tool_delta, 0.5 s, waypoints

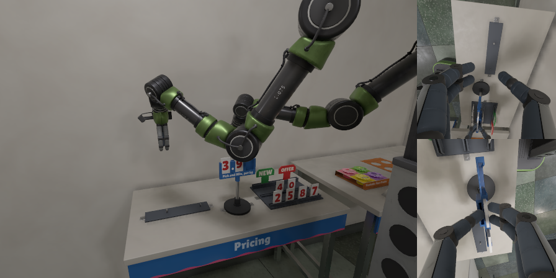R 128 333 882, 4 99 -9, 26 -10 -96, 6, tips 0 -12 145, 12 11 147, -12 11 147. L -189 247 804, 0 100 0, -27 0 96, 38, tips 0 28 146, 12 -27 147, -12 -27 147. Base. Camera 1337, -1 27 96, 100 3 0

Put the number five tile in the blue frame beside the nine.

R564506478501500500508t500497500i500505500m500504500 L500500500500500500501t500500500i500499500m500500500 B500500500
